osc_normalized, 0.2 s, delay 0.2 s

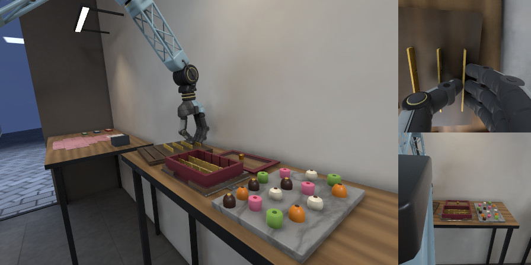R 785 -40 43, 8 -2 -100, 96 -27 9, 1, tips 0 -15 176, 30 9 178, 0 9 179, -30 9 178. Camera 221 -690 232, 66 73 -18, 73 -68 -6

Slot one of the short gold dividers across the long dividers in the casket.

[-0.021, -0.017, 0.121, 0.000, 0.000, 0.000, 0.99, 0.000, 0.000, 0.000, 0.000, -0.014, -0.005, 0.000, 0.000, 0.000, 0.000, 0.000, 0.000]
